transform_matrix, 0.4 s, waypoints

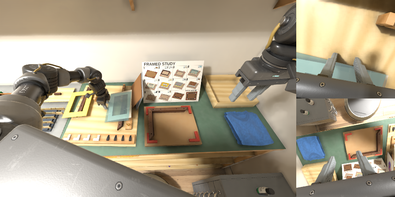R 450 -170 462, 0 0 -100, -42 91 0, 50. L 502 486 25, 0 0 -100, 94 34 0, 41. Base. Head 20 52. Camera 121 26 763, 58 21 -79, 34 -94 0
right matrix: -0.908 -0.418 -0.004 0.450 -0.418 0.908 -0.001 -0.170 0.004 0.001 -1.000 0.462; gripper: 0.050
left matrix: -0.336 0.942 0.000 0.502 0.942 0.336 0.000 0.486 0.000 0.001 -1.000 0.025; gripper: 0.041
base: 0.000 0.000 0.000
head: 0.348 0.907

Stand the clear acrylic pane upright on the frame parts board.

left matrix: -0.348 0.937 0.001 0.497 0.937 0.348 0.001 0.479 0.001 0.001 -1.000 0.025
head: 0.347 0.907
